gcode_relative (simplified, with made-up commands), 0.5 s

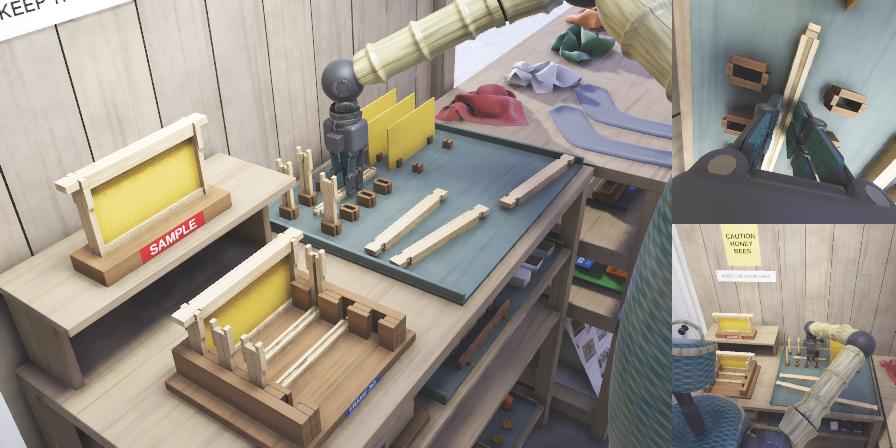R 851 -298 894, -1 -1 -100, -100 -1 1, 17. Base. Camera 83 707 1614, 53 -65 -55, -80 -60 -5

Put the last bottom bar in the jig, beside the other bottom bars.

G91 G1 X-2.7 Y9.8 Z88.1 A0.0 B0.0 C0.0 S0.0
